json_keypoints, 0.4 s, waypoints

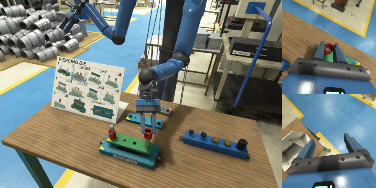R 403 -530 353, 70 -16 -69, -23 -97 0, 94. L 590 348 161, 56 52 -64, 67 -74 0, 30. Base. Camera 960 608 650, -63 -52 -57, -65 76 3
{"right": {"points": [319.2, -510.4, 436.4, 416.1, -474.2, 353.1, 390.5, -585.3, 353.0]}, "left": {"points": [522.1, 286.4, 238.6, 606.8, 329.7, 161.2, 572.8, 367.0, 161.3]}, "base": [0.0, 0.0, 0.000]}

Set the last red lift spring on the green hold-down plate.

{"left": {"points": [521.6, 286.6, 189.0, 595.9, 341.3, 111.6, 582.4, 356.1, 111.7]}}
